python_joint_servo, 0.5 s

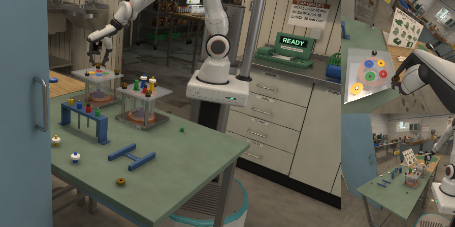R joints 85 12 117 33 22 -60, 174 -568 175, -1 -1 -100, 43 -90 0, 14, tips 23 41 176, 22 90 179, 10 63 99, -14 59 88, -31 57 80. Torso joints 540. Base. Camera 1745 91 611, -92 -16 -37, -21 97 11
arm.servo_j([1.485, 0.218, 2.041, 0.584, 0.386, -1.048])
arm.gripper.move(0.014)
arm.move_thumb(0.023, 0.041, 0.176)
arm.move_index(0.022, 0.090, 0.179)
arm.move_middle(0.010, 0.063, 0.099)
arm.move_ring(-0.014, 0.059, 0.088)
arm.move_little(-0.031, 0.057, 0.080)
torso.move(0.540)
base.move(0.000, 0.000, 0.000)

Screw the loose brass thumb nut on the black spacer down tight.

arm.servo_j([1.485, 0.218, 2.041, 0.581, 0.386, -1.045])
arm.gripper.move(0.001)
arm.move_thumb(0.001, 0.051, 0.176)
arm.move_index(0.041, 0.081, 0.178)
arm.move_middle(0.009, 0.063, 0.098)
arm.move_little(-0.030, 0.057, 0.079)
